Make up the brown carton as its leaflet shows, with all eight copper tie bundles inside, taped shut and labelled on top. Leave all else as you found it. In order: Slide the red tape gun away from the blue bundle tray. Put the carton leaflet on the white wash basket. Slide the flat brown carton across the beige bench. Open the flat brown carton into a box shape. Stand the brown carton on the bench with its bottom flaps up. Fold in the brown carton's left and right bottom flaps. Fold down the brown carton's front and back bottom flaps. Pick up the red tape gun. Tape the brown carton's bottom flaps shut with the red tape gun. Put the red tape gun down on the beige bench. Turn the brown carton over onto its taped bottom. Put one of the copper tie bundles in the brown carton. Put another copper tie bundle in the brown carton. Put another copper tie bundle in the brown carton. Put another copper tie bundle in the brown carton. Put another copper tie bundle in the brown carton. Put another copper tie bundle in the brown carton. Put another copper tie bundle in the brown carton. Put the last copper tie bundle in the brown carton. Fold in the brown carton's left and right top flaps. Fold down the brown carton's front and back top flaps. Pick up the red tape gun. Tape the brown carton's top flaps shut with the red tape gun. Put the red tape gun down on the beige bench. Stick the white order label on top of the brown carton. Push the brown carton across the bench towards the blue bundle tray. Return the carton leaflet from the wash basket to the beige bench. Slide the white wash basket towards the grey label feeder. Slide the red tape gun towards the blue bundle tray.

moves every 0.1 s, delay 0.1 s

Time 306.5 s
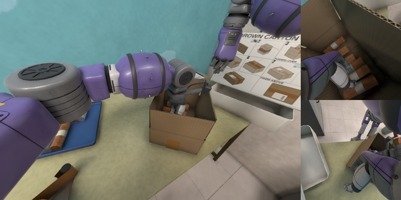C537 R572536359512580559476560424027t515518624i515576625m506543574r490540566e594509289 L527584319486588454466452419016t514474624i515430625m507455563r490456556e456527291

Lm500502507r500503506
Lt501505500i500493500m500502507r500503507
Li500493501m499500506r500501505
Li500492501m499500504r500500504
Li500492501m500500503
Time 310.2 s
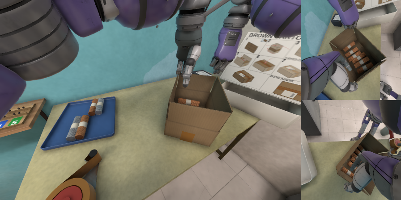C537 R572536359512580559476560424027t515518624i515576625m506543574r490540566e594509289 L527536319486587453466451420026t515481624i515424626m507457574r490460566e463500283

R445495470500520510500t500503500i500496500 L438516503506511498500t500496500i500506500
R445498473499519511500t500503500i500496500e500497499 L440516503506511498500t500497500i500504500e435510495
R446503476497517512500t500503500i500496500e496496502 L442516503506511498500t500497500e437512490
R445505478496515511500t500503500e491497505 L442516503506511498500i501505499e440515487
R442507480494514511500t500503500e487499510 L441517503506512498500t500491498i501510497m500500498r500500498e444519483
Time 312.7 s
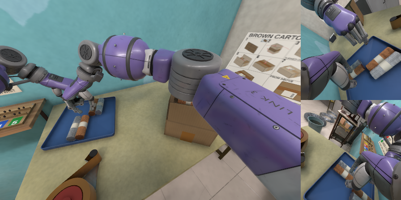C537 R432570325501600506406503465014t515526624i515568625m506543575r490540566e520525303 L411573349493597521403498474014t515474624i515433625m507457575r490460566e394535264

R486505499
L501498501501500500500
hold
hold
hold
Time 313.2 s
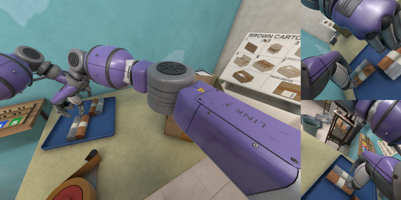C537 R423574324499600503405500468014t515526624i515568625m506543575r490540566e510529299 L415574357495597525402500480014t515474624i515433625m507457575r490460566e403535273

hold
R502514501500502500500e505503503 L507514502500498500500
R502528501500504500500e510509504 L514528504500497500500
R502535501 L513536504
R501530500500502500500 L507530503500499500500
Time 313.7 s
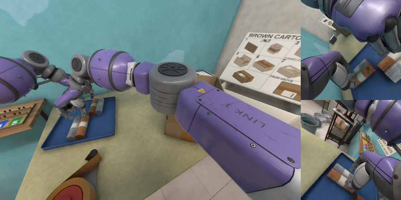C537 R424579324499600504404500470014t515526624i515568625m506543575r490540566e512530300 L418579358494597525403500478014t515474624i515433625m507457575r490460566e402538272

R501521500 L503520500500499500500
L501507500
Li500499500
hold
R500500500t500496500i500504500 Lt500502500i500496500
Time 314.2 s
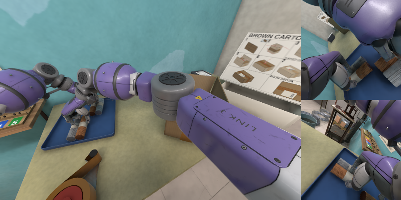C537 R424588324499600504404500472014t515526624i515568625m506543575r490540566e512535300 L420588359494597525403500476014t515474624i515433625m507457575r490460566e403542272

R501502500t500493500i500507500 L498502499t500506500i500491500
R502505501 L496505499i500490500
R503508501 L495508499i500491500
R503510501i500503501 L495510499
R504511501i500503501 L495512499
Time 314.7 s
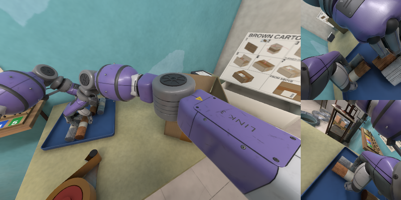C537 R425590325499600504404500472024t515519624i515573625m506543575r490540566e513536301 L418590358494597525403500476025t515480624i515424625m507457575r490460566e403543272

R505513501 L495512499
R503510501e504510501 L496508499i500501500
Li500502500e498498499
R500501500i499499500 Li500503500
L500500500i500504500
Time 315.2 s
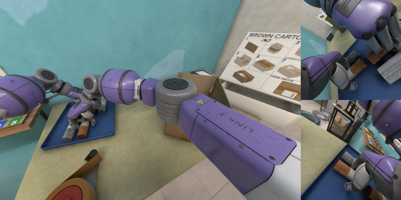C537 R426593325499600504404500472025t515519624i515576626m506543575r490540566e515539301 L416593357494597525403500476026t515480624i515422625m507457575r490460566e402544271

hold
Ri500498500 Li500503500
hold
Li500501500
hold
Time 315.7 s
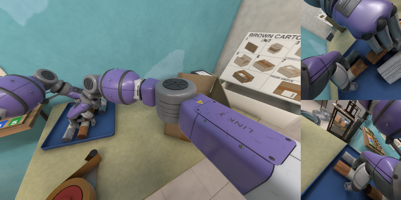C537 R426594325499600504404500472025t515519624i515575626m506543575r490540566e515539301 L416593358494597525403500476024t515481624i515426625m507457575r490460566e402544271

Rt500501500i500497499 Lt500499500i500501500
Rt500504500i500498499 Lt500496500i500504500
Ri500499500 Li500504500
Rt500504500 Lt500496500i500504500
Rt500503500 Lt500496500i500498500
Rt500503500 Lt500496500i500498500
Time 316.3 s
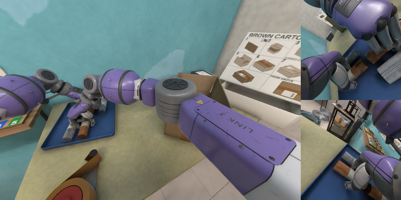C537 R426594325499600504404500472021t515523624i515574625m506543575r490540566e515539301 L417593358494597525403500476019t515477624i515429625m507457575r490460566e402544271

Rt500503501 Lt500496500i500498500
Rt500503501 Lt500496500
Rt500504500 Lt500499500i500501500
Rt500506500 Lt501489497i501513498m500500498r500500498
Lt502476491i503526492m500500497r500500497
